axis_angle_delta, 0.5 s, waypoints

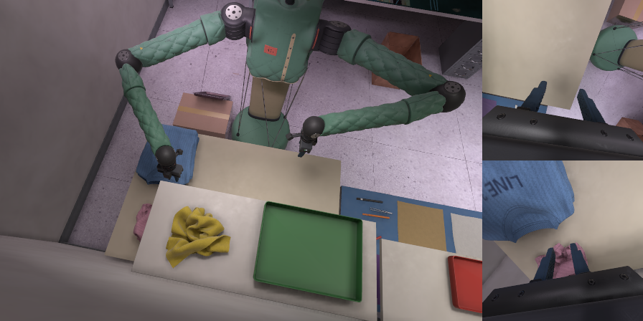R 812 -411 181, 17 0 -99, 9 100 1, 30. L 591 183 322, 0 0 -100, -100 -2 0, 60. Camera 1159 -45 1434, -38 -3 -93, -18 98 4

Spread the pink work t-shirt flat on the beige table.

right position: 2.5 -1.4 -0.5; rotation: 0.03 1.00 -0.01 1.7; gripper: 6.5
left position: 0.0 0.0 0.0; rotation: -0.96 -0.09 -0.25 0.1
